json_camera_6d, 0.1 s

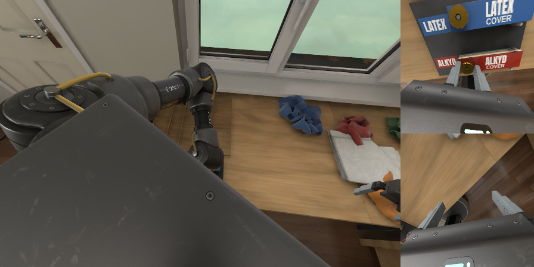R 573 228 520, 0 50 87, 77 56 -32, 110. L -40 207 688, 0 50 87, 88 41 -23, 31. Head 40 60. Camera 1495, 0 -50 -87
{"right": {"position": [0.573, 0.228, 0.520], "rotation": [0.643, -0.664, 0.383, 0.766, 0.557, -0.320], "gripper": 0.110}, "left": {"position": [-0.040, 0.207, 0.688], "rotation": [0.468, -0.766, 0.439, 0.884, 0.409, -0.229], "gripper": 0.031}, "head": [0.697, 1.049]}

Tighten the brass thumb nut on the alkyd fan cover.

{"right": {"position": [0.574, 0.228, 0.520], "rotation": [0.643, -0.663, 0.383, 0.766, 0.558, -0.320], "gripper": 0.110}, "left": {"position": [-0.039, 0.207, 0.687], "rotation": [0.474, -0.764, 0.439, 0.881, 0.413, -0.231], "gripper": 0.048}, "head": [0.695, 1.048]}
